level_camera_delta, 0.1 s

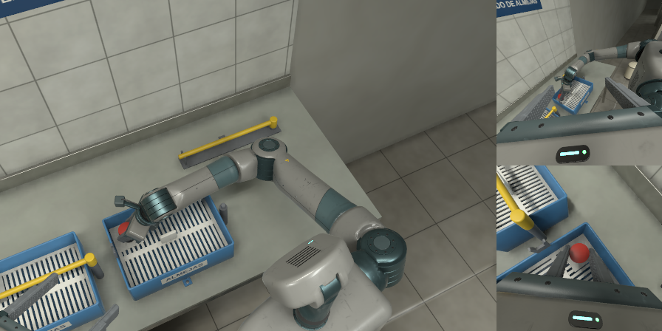R -326 1369 665, -49 86 14, 27 0 96, 46. L -290 945 322, 41 44 80, 90 -3 -44, 128. Base. Camera 1454, 2 84 55, 100 -2 0

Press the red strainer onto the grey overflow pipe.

R500512500499500499490 L499501501 B500500500
